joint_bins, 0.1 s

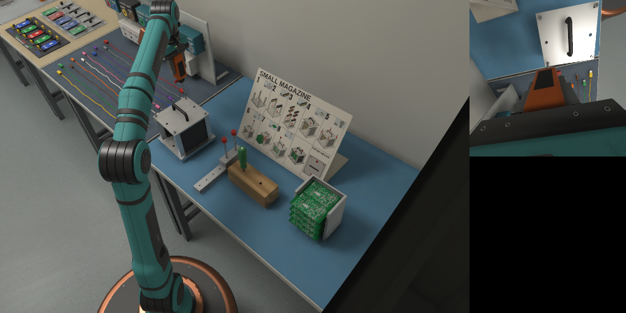R joints -31 9 72 0 98 -53, 645 344 301, 1 0 -100, -99 11 -1, 42. Base. Camera -100 -608 1142, 47 45 -76, 62 -78 -8

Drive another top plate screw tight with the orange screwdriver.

128 128 128 128 128 128 74 128 128 128
